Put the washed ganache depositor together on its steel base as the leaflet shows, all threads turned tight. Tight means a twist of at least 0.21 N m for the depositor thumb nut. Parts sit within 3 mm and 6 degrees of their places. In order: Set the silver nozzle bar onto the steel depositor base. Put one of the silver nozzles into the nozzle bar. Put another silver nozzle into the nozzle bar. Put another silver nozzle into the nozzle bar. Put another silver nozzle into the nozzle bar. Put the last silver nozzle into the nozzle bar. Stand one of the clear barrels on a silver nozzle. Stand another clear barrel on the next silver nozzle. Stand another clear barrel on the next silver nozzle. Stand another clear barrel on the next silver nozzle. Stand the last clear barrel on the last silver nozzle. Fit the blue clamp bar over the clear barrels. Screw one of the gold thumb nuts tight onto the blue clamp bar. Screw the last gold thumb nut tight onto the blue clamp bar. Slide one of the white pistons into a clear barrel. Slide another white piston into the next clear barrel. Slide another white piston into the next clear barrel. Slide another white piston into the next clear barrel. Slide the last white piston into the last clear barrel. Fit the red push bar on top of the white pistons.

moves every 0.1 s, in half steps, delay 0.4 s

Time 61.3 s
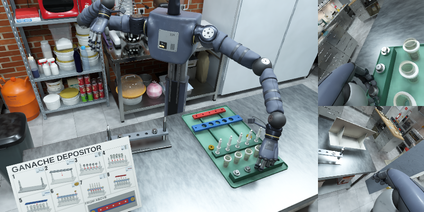C537 R429629549500600500460500408096t515488623i521606624m504606625r487607622l472604602e388619621 L621716425500600500541500591022t514473624i524436626m506435625r490460564l479460558e636641520

Lr500499497l500499498
hold
Lr500499498l500499498
hold
hold
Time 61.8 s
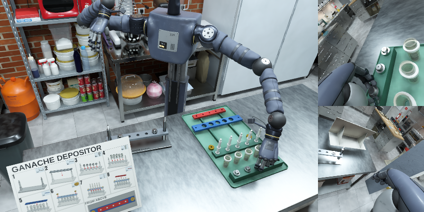C537 R429629549500600500460500408096t515488623i521606624m504606625r487607622l472604602e388619621 L621717425500600500541500591022t514473624i524436626m506435625r490460559l479460554e636641520

L498470502t502489497r500499499l500499499
L498438502
L500410500t502488497r500499499
L498396502i499507498m500505498r499498499
L486392503t502486497i499508498
L468400506t502485497i499509498m499506498
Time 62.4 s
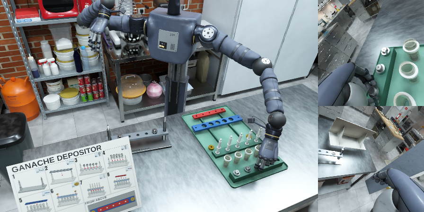C537 R429629549500600500460500408096t515488623i521606624m504606625r487607622l472604602e388619621 L620714425500600500541500591022t514473624i524436626m506435625r490459557l478459552e637640520

L439422513500498500500t502485496
L415446520
L401468525500498500500i498509497
L395482527500496500500
